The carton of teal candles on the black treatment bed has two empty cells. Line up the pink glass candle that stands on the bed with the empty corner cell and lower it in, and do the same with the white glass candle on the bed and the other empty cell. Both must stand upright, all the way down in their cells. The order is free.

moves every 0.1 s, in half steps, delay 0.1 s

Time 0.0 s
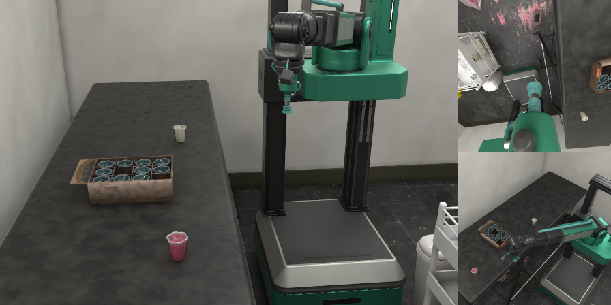C522 R534597543500600500400500491040e543552566

hold
R493504495
R482510486
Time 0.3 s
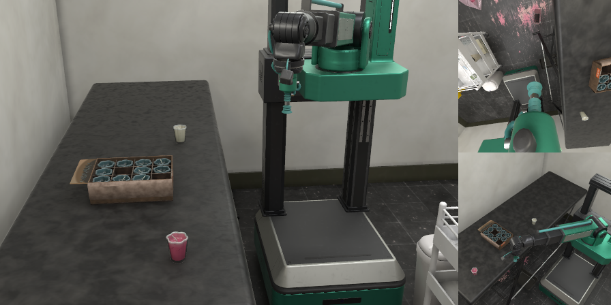C522 R533597543500600500400500491040e543552565

R463522474500502500500
R447532462500504500500
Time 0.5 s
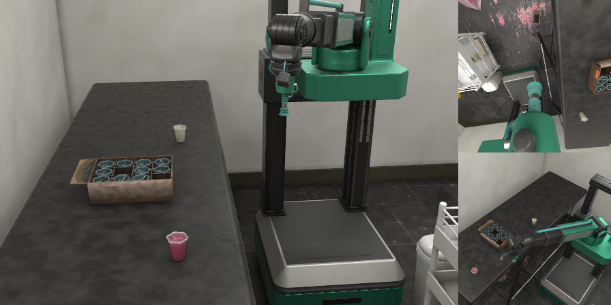C522 R530599540500600500400500492040e540554563

R432540451500504500500
R424544446500504500500
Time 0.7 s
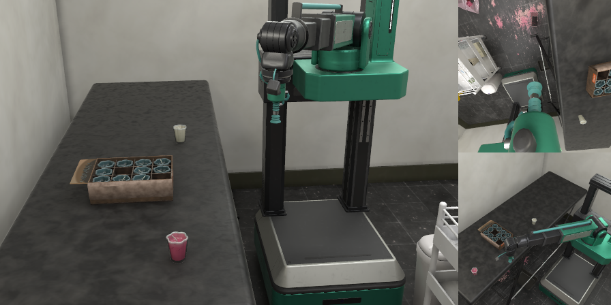C522 R525602536500600500400500493040e537556560

R419546442
R419546442500504500500
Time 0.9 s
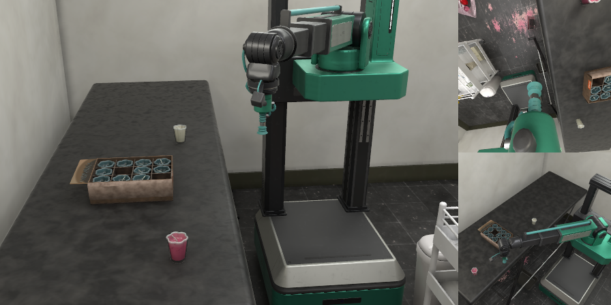C522 R515608529500600500400500494040e525562551

R419546442
R417548443500504500500
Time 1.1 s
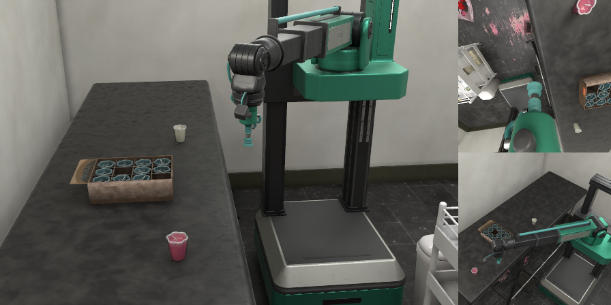C522 R508612524500600500400500496040e522563548

R419548442500504502500
R419550442500506502500
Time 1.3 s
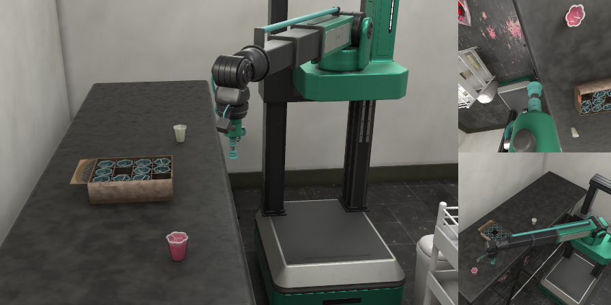C522 R500617518501600500400501497040e514568542

R421552444
R424556446498504500500
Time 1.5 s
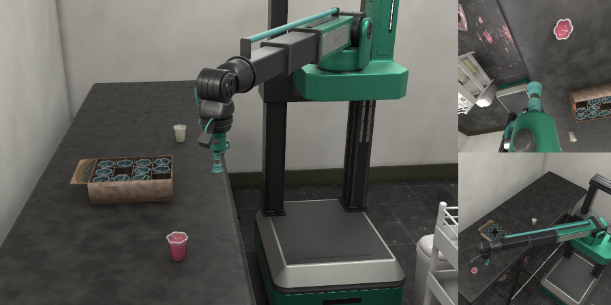C522 R491622512500600501400500499040e506572535

R426564448498504500500
R432570451500504500500
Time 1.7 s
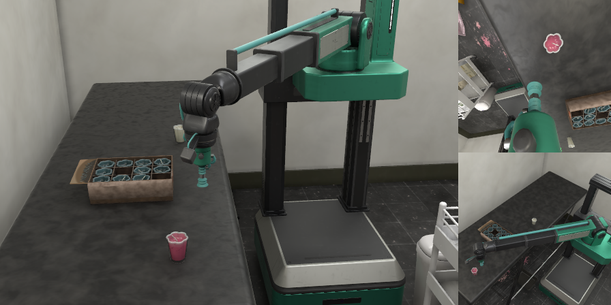C522 R483628506500600500400500500040e498578529

R445572458500504500500
R459572470
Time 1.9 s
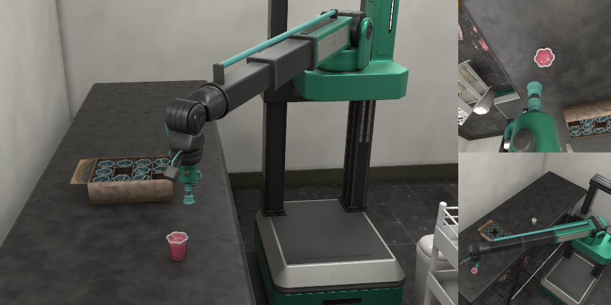C522 R477636501500600500400500501040e491584523

R474560485500502500500
R487546491500502500500
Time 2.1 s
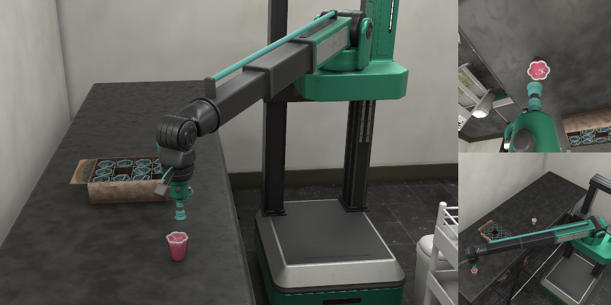C522 R472645498500600500400500502040e485594519

R496524496
R500510500
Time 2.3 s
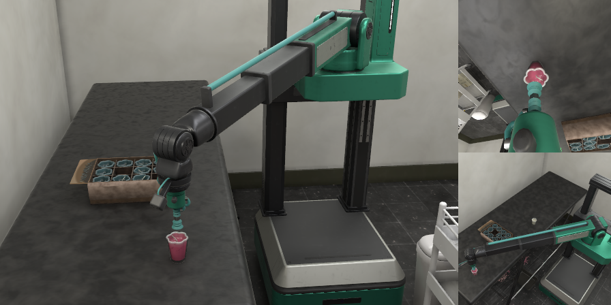C522 R472648498500600500400500503040e485596519

hold
hold
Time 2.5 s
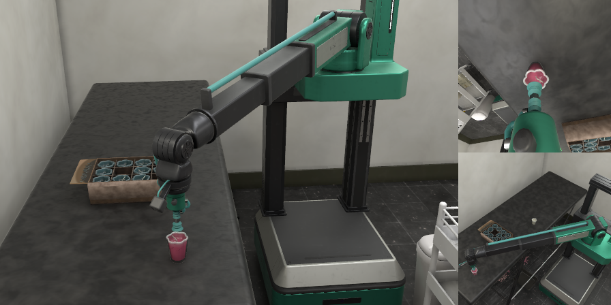C522 R472648498500600500400500503040e485597519

R500502500
R500514500
R500528502
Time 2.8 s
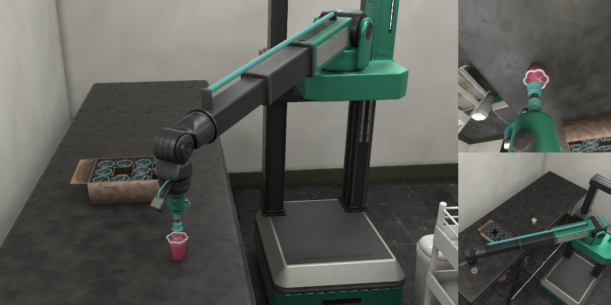C522 R472649498500600500400500503040e485597519

R500532502
R500530502
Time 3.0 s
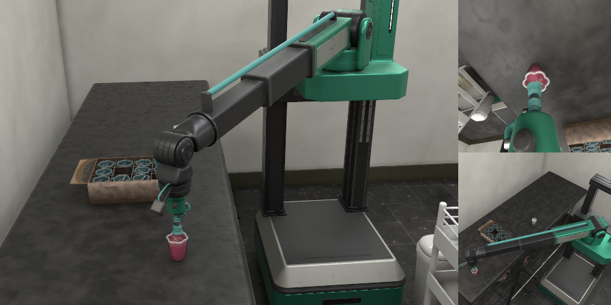C522 R472651498500600500400500503040e485600519

R500526500
R500524500
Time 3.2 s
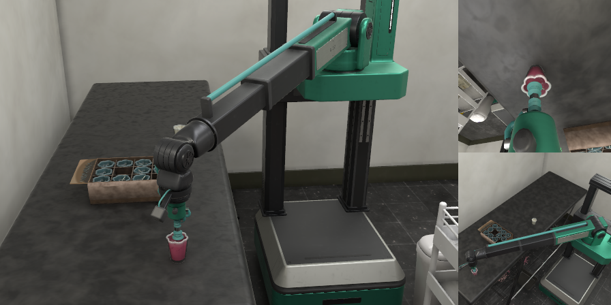C522 R472655498500600500400500503040e485602519

R500514500
hold
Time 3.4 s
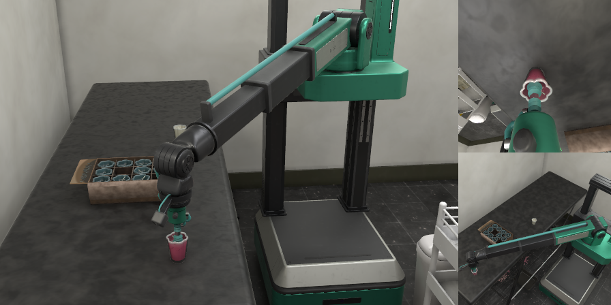C522 R472658498500600500400500503040e485605519

R500500500
R500500500500500500460
R500502500
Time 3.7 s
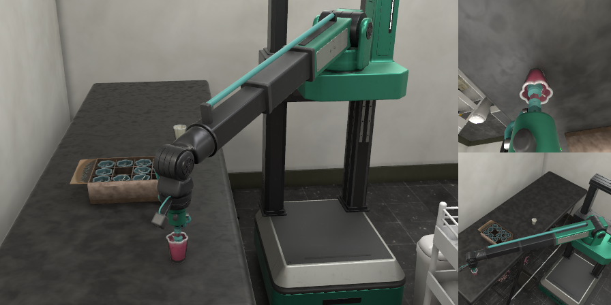C522 R472658498500600500400500503040e485605519

hold
hold
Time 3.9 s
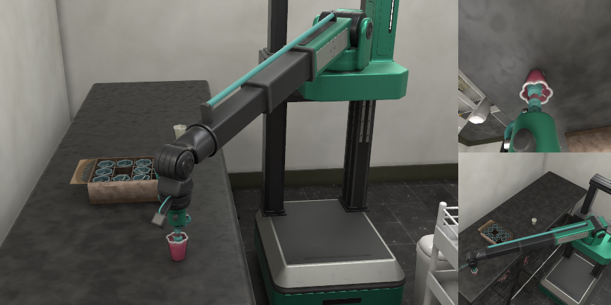C522 R472658498500600500400500503040e485605519

hold
hold
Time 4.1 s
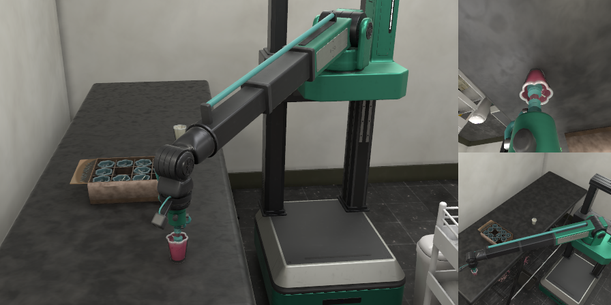C522 R472658498500600500400500503000e485605519

hold
hold
R500482500
